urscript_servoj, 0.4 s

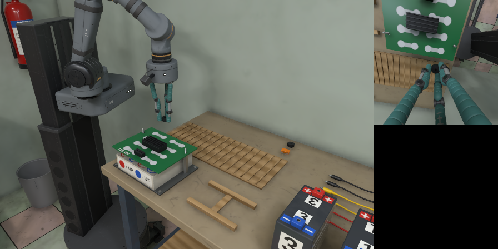R joints 57 -71 8 124 -15 55 -124, 413 -64 127, 1 0 -100, -83 -55 -1, 23. Torso joints 751. Base. Camera 816 -867 563, -33 82 -46, 93 37 0
servoj([0.9889, -1.2364, 0.1373, 2.1639, -0.2596, 0.9660, -2.1619])
rq_move(208)
set_torso([0.751])
set_base([0.000, 0.000, 0.0000])

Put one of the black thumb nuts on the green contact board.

servoj([1.1297, -1.2882, 0.0273, 2.3404, -0.2427, 0.9047, -2.5766])
rq_move(227)
set_base([0.000, 0.000, 0.0001])
